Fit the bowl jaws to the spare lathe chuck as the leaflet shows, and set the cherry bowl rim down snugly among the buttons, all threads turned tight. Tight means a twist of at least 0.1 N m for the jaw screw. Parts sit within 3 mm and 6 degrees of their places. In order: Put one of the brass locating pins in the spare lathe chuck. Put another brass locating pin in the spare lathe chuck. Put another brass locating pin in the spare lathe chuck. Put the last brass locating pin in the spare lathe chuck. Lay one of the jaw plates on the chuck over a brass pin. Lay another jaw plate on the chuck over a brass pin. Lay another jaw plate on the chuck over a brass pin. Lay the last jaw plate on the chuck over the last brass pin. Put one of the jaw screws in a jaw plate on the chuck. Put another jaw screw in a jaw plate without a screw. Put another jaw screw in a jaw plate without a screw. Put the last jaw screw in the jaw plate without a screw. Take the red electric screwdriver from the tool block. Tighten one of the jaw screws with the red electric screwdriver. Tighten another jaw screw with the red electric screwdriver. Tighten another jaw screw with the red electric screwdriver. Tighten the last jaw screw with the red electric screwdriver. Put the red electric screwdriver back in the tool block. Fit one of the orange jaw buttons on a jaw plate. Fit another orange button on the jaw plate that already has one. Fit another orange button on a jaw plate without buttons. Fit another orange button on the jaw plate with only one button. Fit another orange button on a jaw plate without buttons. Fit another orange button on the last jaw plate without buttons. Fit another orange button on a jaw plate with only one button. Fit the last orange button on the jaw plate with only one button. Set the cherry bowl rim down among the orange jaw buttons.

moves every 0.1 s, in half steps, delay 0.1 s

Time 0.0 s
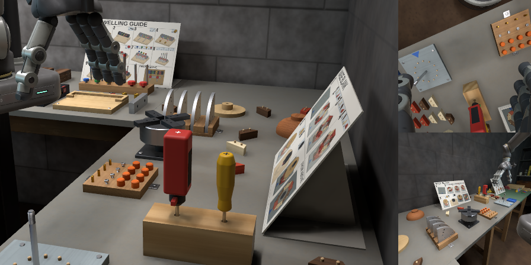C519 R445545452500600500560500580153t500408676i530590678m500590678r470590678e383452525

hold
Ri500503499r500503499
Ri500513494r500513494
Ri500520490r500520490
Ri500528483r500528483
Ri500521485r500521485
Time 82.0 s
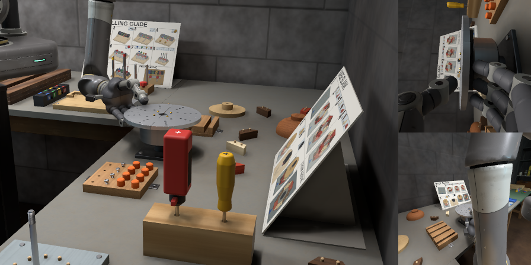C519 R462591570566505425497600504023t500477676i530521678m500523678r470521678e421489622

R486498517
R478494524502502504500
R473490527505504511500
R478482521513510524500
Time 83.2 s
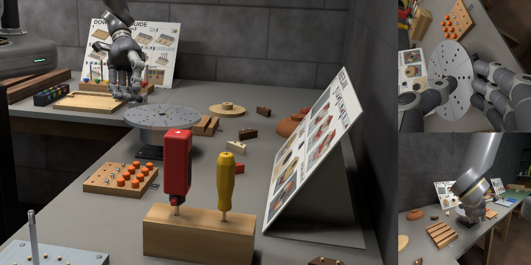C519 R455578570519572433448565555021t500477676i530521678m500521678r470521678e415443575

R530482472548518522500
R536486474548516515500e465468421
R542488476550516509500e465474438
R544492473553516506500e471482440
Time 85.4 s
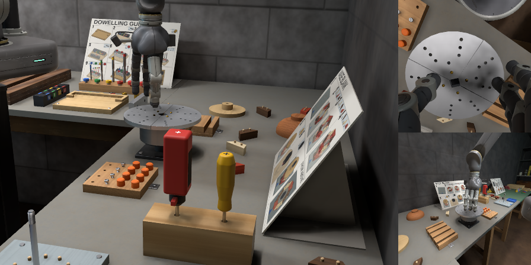C519 R470575553500600500471500596120t500429683i530598675m500571683r470598675e403434541

Rt500484494i500516489m500513496r500516489
Ri500513490r500512490
Rt500497498m500500499r500509493
R497500490t500508500m500490500
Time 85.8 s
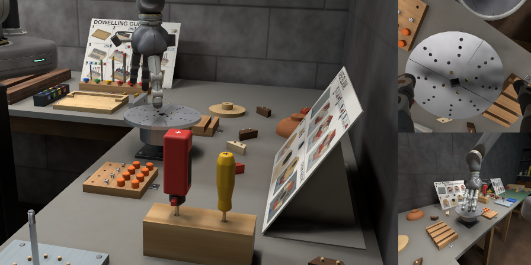C519 R470575553500600500471500596153t500408676i530623659m500590678r470621660e403434541

R494500478t500512500m500488500
R490500466502500501500t500511500m500489500
R487500456t500509499m500489499
R484500450t500507499m500489499
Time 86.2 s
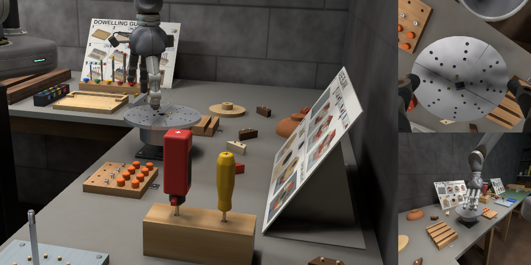C519 R468575548500600500471499596133t500420676i530625657m500576678r470625657e402433539

R484500447t500506500m500489500
R484500447t500506500m500488500
R486500448t500507500m500487500
R486500448502498501500t500508500m500488500
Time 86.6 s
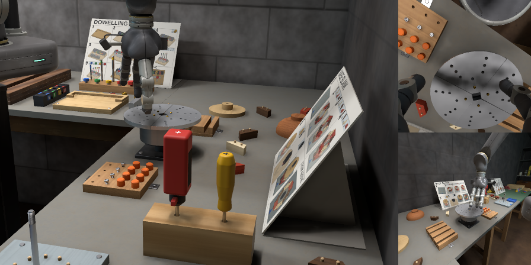C519 R465575537500600501471499596114t500426676i530625657m500564678r470625657e399433536

R486500448t500509499m500488500
R485500445t500509499m500488495
R484500447t500509500m500488491
R484502450500500500500t500510500m500487484
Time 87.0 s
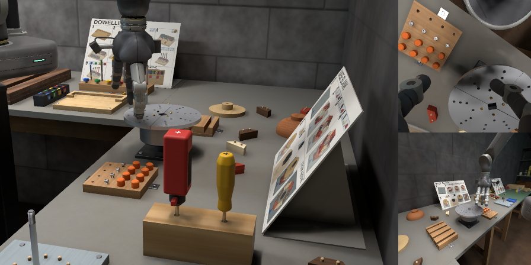C519 R462575524499600502470498595085t500437676i530625657m500545675r470625657e396433531

R486506451t500510500m500488487
R487516453t500510500m500489492
R489528457500500500500t500511494m500490497
R491536461t500512489m500488499
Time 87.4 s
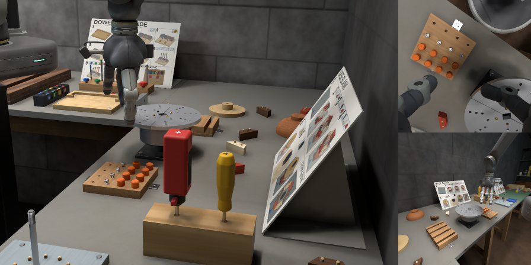C519 R459578513499600502470498595059t500448676i530625657m500530661r470625657e397434526

R490536463500500500500t500512485m500489499
R488536462t500513487m500495500
R488538462500500500500t500510492m500496500
R490538463t500508496m500498500
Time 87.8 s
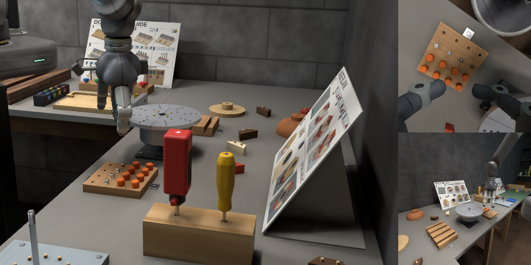C519 R456586505499600503470497595032t500465660i530625657m500520660r470625657e401439518

R490538463500498500500t500506499
R490538463t500505500
R488538462500500500500t500507501
R490538463e515524472
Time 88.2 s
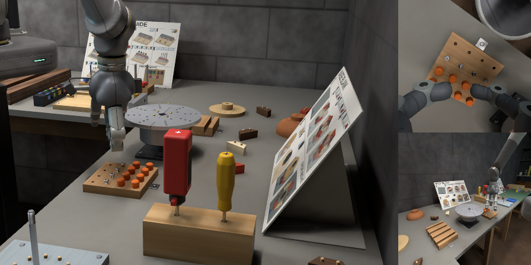C519 R454595496499600503469497595023t500472657i530625657m500518660r470625657e404444511

R490538466501500498500t500505500e515526472
R491540471t500501500
R494544481500500500500t500502499i500499501m500496499r500499501
R498540489t500503500i500500499m500500501r500500499
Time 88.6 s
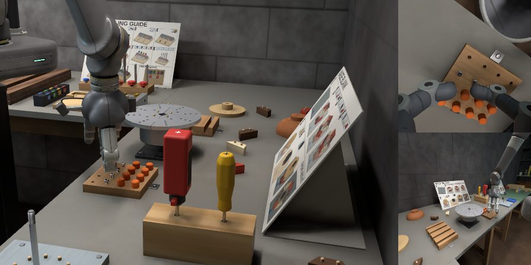C519 R452604489499600504469496595018t500477658i530625657m500518660r470625657e408451504

R501530496t500503499i500499501m500497499r500499501
R500520500t500502500i500501499m500502500r500502498
R499510502i500504497m500502500
Ri500503497r500503497
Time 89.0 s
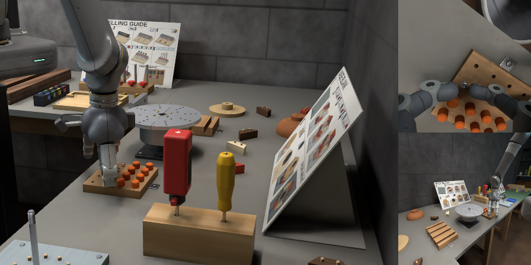C519 R452610488499600504469496595014t500479658i530623659m500516659r470623659e410454502

R498500499i500501499
hold
Rr500503497
Rt500502500m500499500r500502498
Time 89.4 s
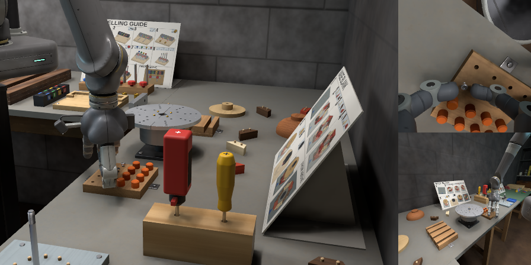C519 R452611488499600504469496595015t500480658i530625657m500518660r470622659e410454502

Rt500505500m500495500
hold
Rt500504500m500495500r500503497
Rt500504500m500495500
Rm500495500
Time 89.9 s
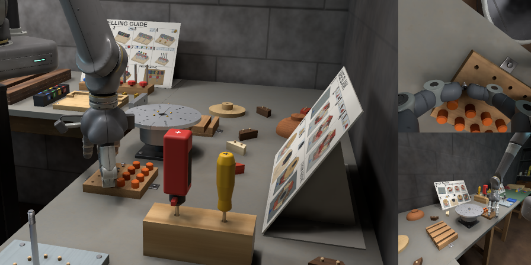C519 R452611488499600504469496595005t500485658i530625657m500512660r470621660e410454502

Rt500504500m500495500
Rt500500499m500498499
Rt500502497i500497503m500494496r500501499
Rt500505496i500493506m500491494r500497503
